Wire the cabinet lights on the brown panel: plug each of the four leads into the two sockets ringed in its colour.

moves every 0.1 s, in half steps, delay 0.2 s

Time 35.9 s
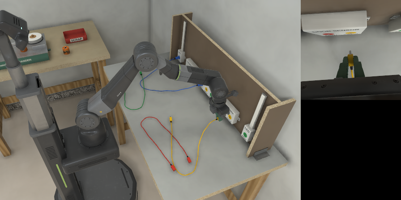C543 R590752482521597509539500408012e493656484

hold
hold
hold
R499498502
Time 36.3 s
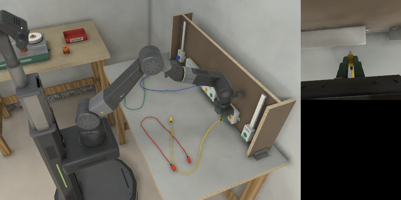C543 R596754484522597509537500407012e498660485

hold
R501498503
R505498504
R507498505
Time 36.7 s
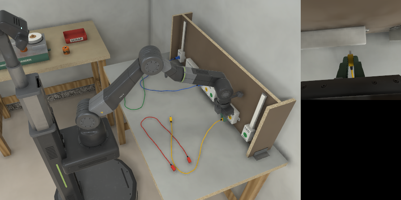C543 R596754484522597509537500407012e498661485

R507498505
R507498505
R507498505
R507498505
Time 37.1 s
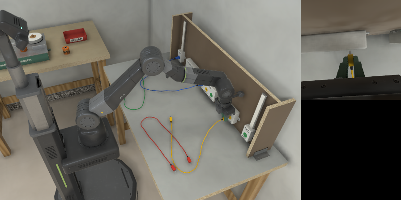C543 R598754485521597509537500407012e499662485

R507498505
R507500505
R509500506
R510500506501500498500
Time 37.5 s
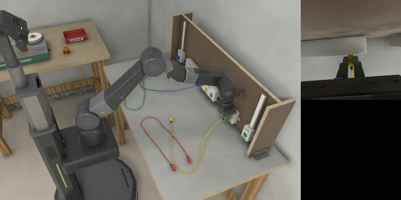C543 R599754485521597508537500407012e501663486

R512500507
R514500508
R514500508
R514500508
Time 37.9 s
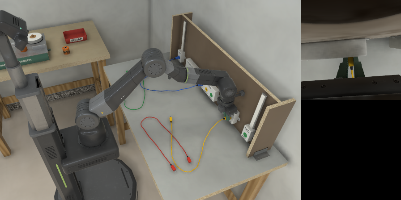C543 R601754486521597508537500407012e502665486

R516500508
hold
R514500508
R510500506
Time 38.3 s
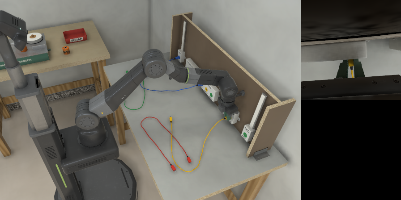C543 R601754486520598508537500407012e502666486

R509500506
R505500504
R501500503
R497500501
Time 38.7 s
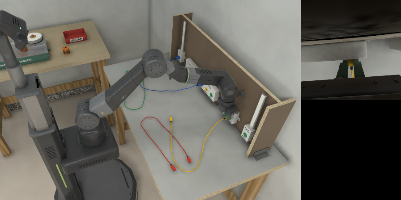C543 R601754486521597508537500407012e502665486

hold
hold
R497498501
hold
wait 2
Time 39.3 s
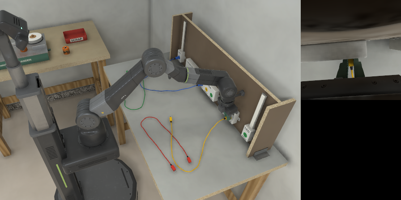C543 R601754486522597509537500407012e501664486

R498498499500500500518
hold
hold
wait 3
R496496500
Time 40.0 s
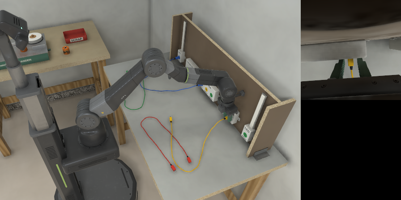C543 R601754486522597509537500407030e501664486

R488484497
R474470494
R453458494500490500500
R434454500500478500500
R415458509500464500500
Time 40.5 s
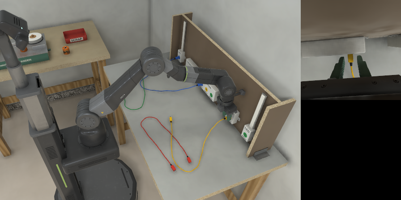C543 R597750485522597509538500408030e496658485

R398466518500450500500
R389476521500442500500
R384484521500440500500
R384498523499442502500
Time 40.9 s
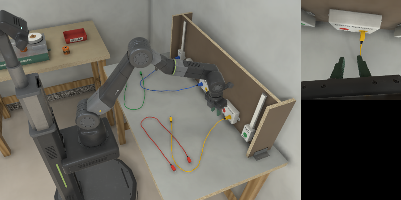C543 R581742486519597514560500420030e484648483

R385510524499442502500
R388522523499440502500
R389528521502442501500
R396530519502448501500
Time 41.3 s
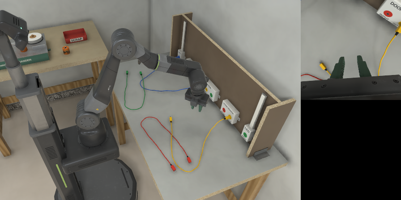C543 R553742491510597521591499459030e465637483

R410528516499454502500
R431524512499464502500
R451518509500474500500
R473510504500486500500
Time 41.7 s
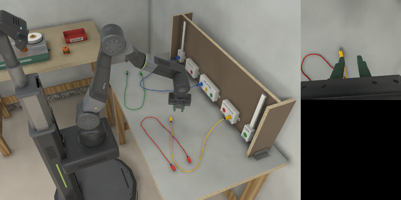C543 R532749495501597524600500496030e458634483

hold
hold
R500524500
R497550501500502500500
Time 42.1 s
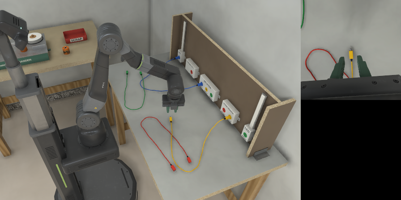C543 R527751496499597524600500505030e457633483

R497562501
R498558499500502500500
R498550499
R498538499
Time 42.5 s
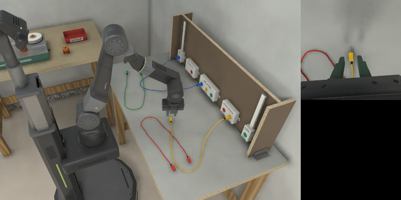C543 R527762496499597524600500504030e465637485

R497520501
hold
R498498499
R498498499500500500470
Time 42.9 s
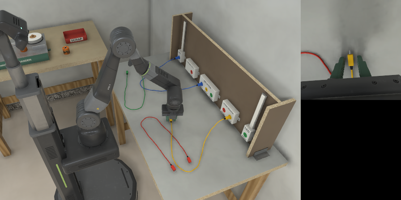C543 R527769496499597524600500504030e469639485

hold
hold
hold
hold
hold
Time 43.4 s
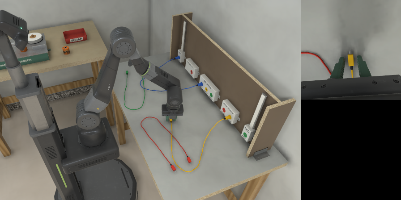C543 R527769496499597524600500503014e469639485

R498496499
R498482499
R500464500
R500444500
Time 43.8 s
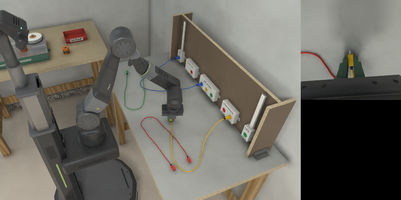C543 R527768496499597524600500504012e469639485

R497434501
R496438500
R498452499
R500474500
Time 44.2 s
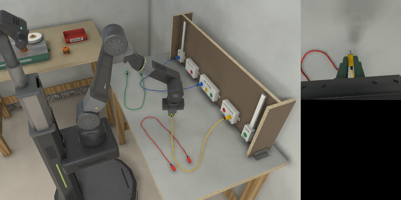C543 R527756496499597524600500503012e461635484

R498492499
hold
hold
R512490518500514500500
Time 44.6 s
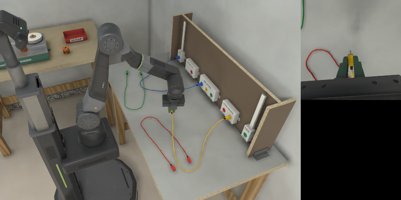C543 R527751496499597524600500504012e457633483

R529482535500532500500
R547474555500548500500
R561470569500562500500
R572474580498572499500
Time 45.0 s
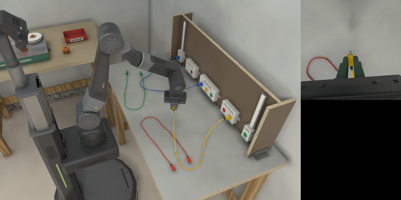C543 R533748503504597524598501481012e457634485

R578482586499578497500
R579496589501580498500
R578512586503578499500
R573524576501564498500
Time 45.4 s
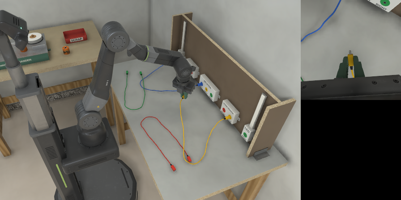C543 R547744519515597518578500437012e461636492

R568528561500548500500
R562528546500532500500
R556526533501520498500
R546522525501510498500
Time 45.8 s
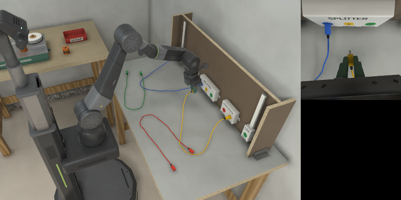C543 R563749535520597510543500410012e473645504

R537518516
R520508508
hold
R499498497
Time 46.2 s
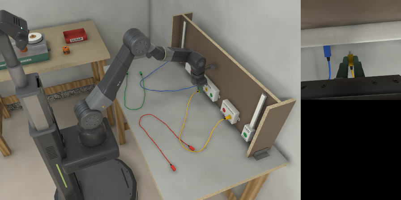C543 R573754540521597508537500407012e482653510

hold
hold
hold
hold
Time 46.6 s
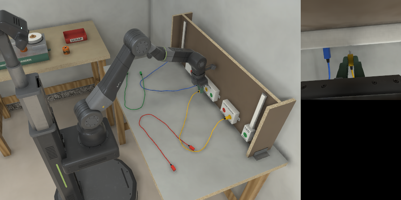C543 R573754540522597508538500407012e482654510

R502498501
R504498501
R506498502
R507498503
R507498503
R507498503
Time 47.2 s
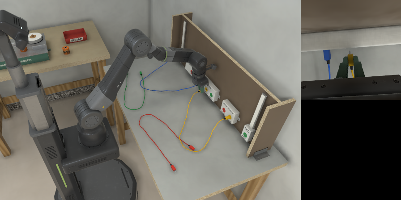C543 R575754541522597508538500407012e483655511

R507498503
R507500503
R507500503
R509500504
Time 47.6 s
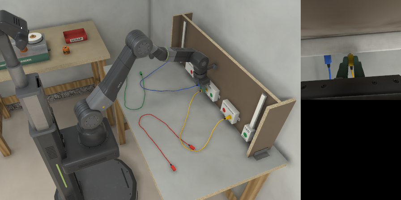C543 R577754542522597508537500407012e485656511

R511500504
R513500505
R517500507
R519500507
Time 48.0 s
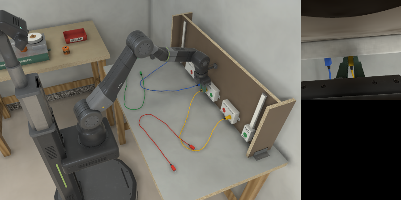C543 R577754542520598508537500407012e486657512

R519500507
R517500507
R517500507502500494500
R515500506
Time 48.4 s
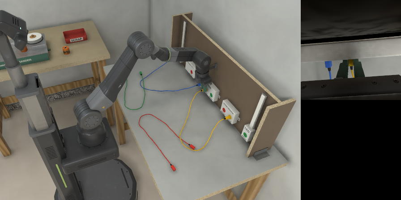C543 R578754542520598507537500407012e487659512

R513500505
R509500504
R506500502
R502500501
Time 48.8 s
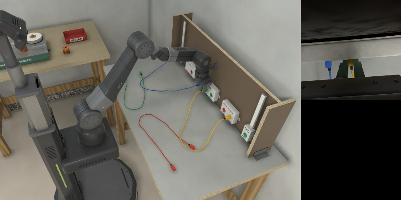C543 R578754542520598508537500407012e487658512

R498500499
R496500499
hold
hold
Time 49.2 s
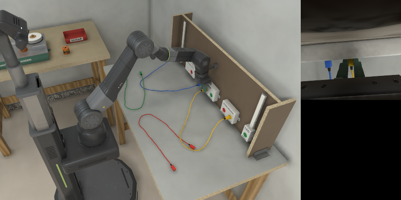C543 R578754542522597508537500407012e486657512

R496500499500500500518
hold
hold
hold
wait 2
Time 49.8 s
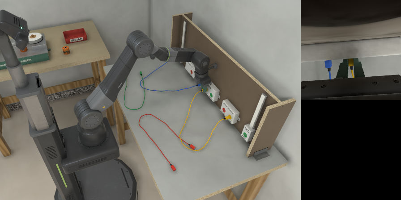C543 R578754542523597509537500407012e485657512

R498498499
hold
R493488497
R478470489
R469456470500508500500
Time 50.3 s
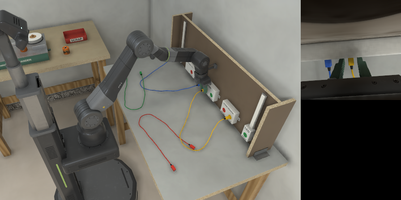C543 R578754542522597508537500407030e485656511

R465456441500520500500
R465462413500530500500
R467468393500538500500
R467474382500542500500
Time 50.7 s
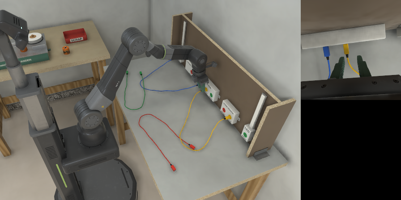C543 R572747535523597507531500405030e479650507

R468480378500544500500
R468490378500546500500
R468498378500546500500
R468506378499546502500
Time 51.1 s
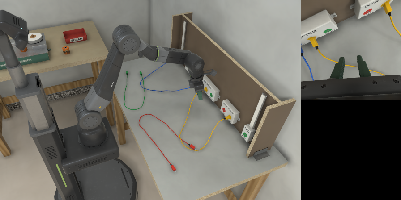C543 R565741507524597499496500400030e469640493

R468514378497544501500
R468520380498544499500
R468524380500544500500
R470526385498542499500
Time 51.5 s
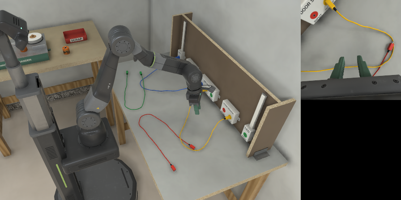C543 R560742483522597492466500406030e467638486

R470528396498540499500
R475524415498532499500
R482516437500524500500
R490510464500514500500
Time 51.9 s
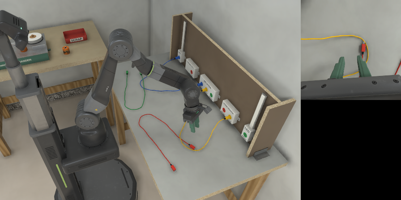C543 R553748458519597485437500422030e468638478

R494504487
hold
hold
hold
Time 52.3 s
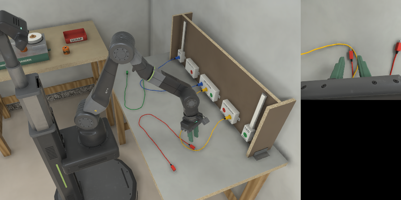C543 R551751449517597483429500430030e469639475

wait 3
R497520501500500500490
R497544501
R499556502
R499554502
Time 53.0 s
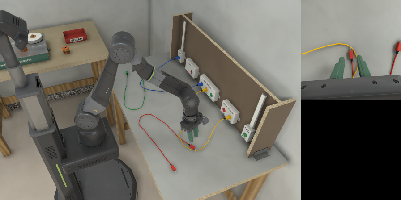C543 R551754449517597483429500430030e472640475

R497546501
R497536501
R497520501
hold
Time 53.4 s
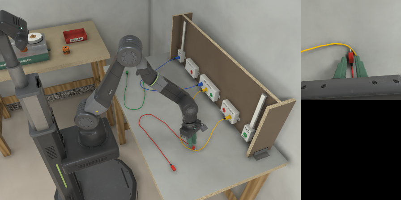C543 R551765449517597483429500430020e477643475

hold
R497498501500500500480
R498498499
hold
hold
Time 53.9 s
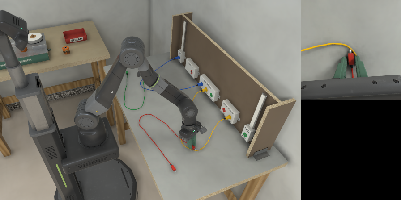C543 R551768449517597483429500430020e479644475

R497498501
hold
R497494501
R497480501
R497462501
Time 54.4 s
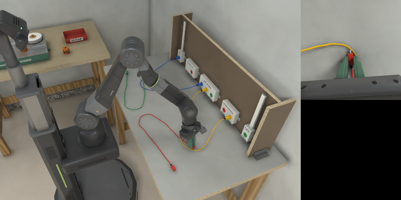C543 R551767449517597483429500430012e479644475

R498444499
R500434500
R499438502
R497452501
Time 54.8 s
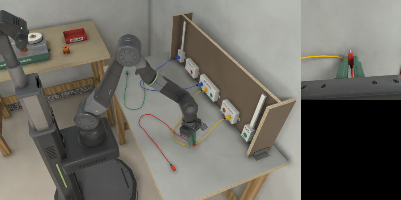C543 R551758449517597483429500430012e472640475

R497472501
hold
hold
R498500499
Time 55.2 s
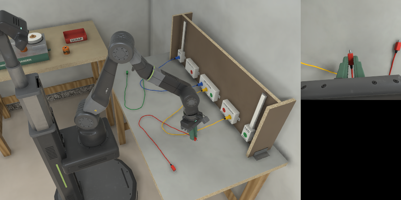C543 R551750449517597483429500430012e469638475

hold
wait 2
R498500499
hold
hold
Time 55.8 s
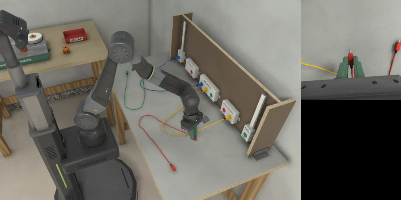C543 R551750449517597483429500430012e469638475

hold
R498488523500494500500
R495480550500488500500
R493474579500480500500
R494472598500474500500
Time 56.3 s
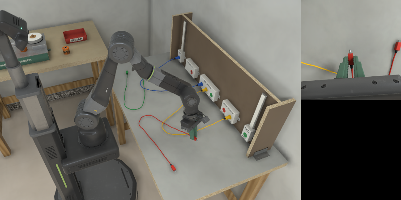C543 R551749451517597483430500428012e468638476

R493476616500470500500
R492484624500468500500
R492488626502468501500
R494490624502468501500
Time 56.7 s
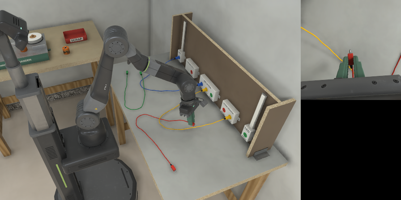C543 R550744475520597487447499415012e461635485

R494492624502468501500
R493496626502466501500
R493498626502466501500
R493500626502468501500
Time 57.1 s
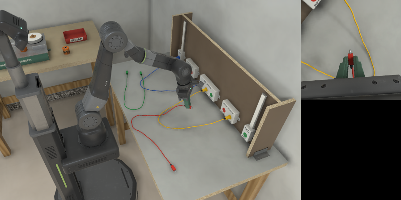C543 R548742499522597491466499406012e459635491

R492502626502468501500
R492506624500468500500
R494508624501466498500
R494510624503466499500
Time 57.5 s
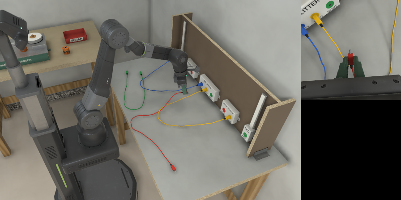C543 R546742531523597498494499400012e460638504

R494510624502468501500
R496512621502468501500
R502516615502470501500
R511518603502474501500
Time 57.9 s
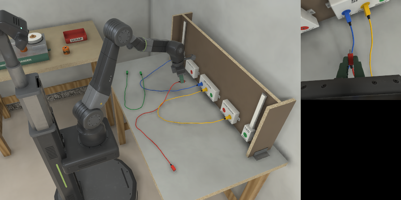C543 R545745559523597504519499402012e463644516

R527522579500482500500
R538524556501490498500
R543522534503496499500
R538516519503498499500
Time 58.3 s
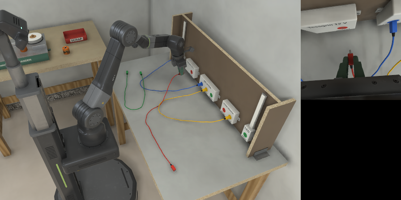C543 R549750579521597507536499407012e469654528

R523508507
R506500500500500500500
hold
hold
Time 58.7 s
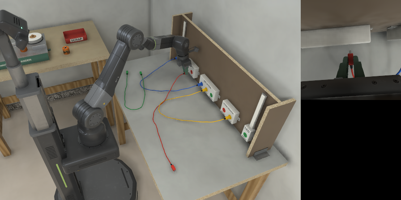C543 R556753584522597508537500407012e473659530

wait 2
R500498496
hold
R500496496
hold
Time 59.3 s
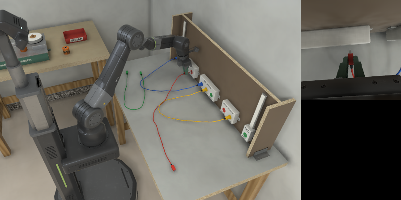C543 R556753583521597508537500407012e473659530

hold
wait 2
R503500499
R506500500501500498500
R508498501
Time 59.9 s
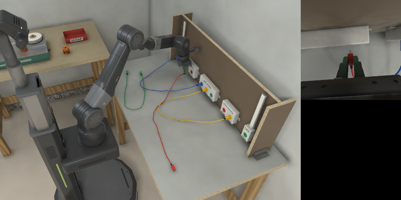C543 R556753583521597508537500407012e474659530

R507496503
R507498503
R508500501
R508498501
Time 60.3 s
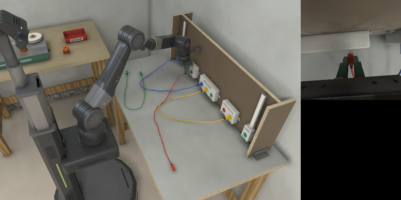C543 R558753584522597508537500407012e474659531

R508498501
R508498501
R510498502
R511500504
